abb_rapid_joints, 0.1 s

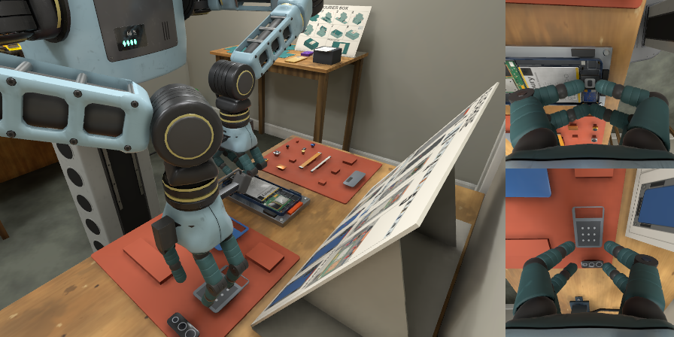R joints 97 63 -116 112 -95 71 -118, 427 -274 64, 0 0 -100, 97 -23 0, 39, tips 19 -28 131, 19 27 131, -19 27 131, -19 -28 131. L joints 93 14 -119 116 -100 66 -89, 313 18 24, 1 4 -100, -98 20 0, 11, tips 19 14 109, 19 -14 109, -19 -7 108, -19 6 108. Torso joints 674. Base. Camera 625 -497 405, -41 76 -51, 88 47 -2
T_ROB_R: MoveAbsJ [97.3,63.5,-116.2,112.3,-94.7,70.7,-117.9], vmax, fine, tool0;
T_ROB_R: g_MoveTo 38.8;
T_ROB_R: Set_thumb [18.6,-27.6,130.8];
T_ROB_R: Set_index [18.6,27.4,130.8];
T_ROB_R: Set_middle [-18.6,27.5,130.7];
T_ROB_R: Set_ring [-18.6,-27.6,130.7];
T_ROB_L: MoveAbsJ [93.1,14.4,-118.5,115.9,-100.1,66.1,-88.6], vmax, fine, tool0;
T_ROB_L: g_MoveTo 11.4;
T_ROB_L: Set_thumb [18.5,13.9,108.7];
T_ROB_L: Set_index [18.6,-13.7,108.6];
T_ROB_L: Set_middle [-18.6,-6.6,108.0];
T_ROB_L: Set_ring [-18.6,6.4,108.3];
Set_torso [674.4];
Set_base [0.0,0.0,0.0];

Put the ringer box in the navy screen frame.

T_ROB_R: MoveAbsJ [97.3,63.5,-116.2,112.3,-94.7,70.6,-117.9], vmax, fine, tool0;
T_ROB_R: g_MoveTo 38.5;
T_ROB_R: Set_thumb [18.6,-27.7,130.8];
T_ROB_R: Set_index [18.6,27.5,130.8];
T_ROB_R: Set_middle [-18.6,27.6,130.6];
T_ROB_R: Set_ring [-18.6,-27.7,130.6];
T_ROB_L: MoveAbsJ [92.8,14.3,-118.8,115.7,-100.7,65.7,-88.5], vmax, fine, tool0;
T_ROB_L: g_MoveTo 0.0;
T_ROB_L: Set_thumb [18.5,12.1,107.8];
T_ROB_L: Set_index [18.6,-11.5,106.8];
T_ROB_L: Set_middle [-18.6,-5.4,107.2];
T_ROB_L: Set_ring [-18.6,5.2,107.2];
Set_base [-0.2,-0.1,0.0];
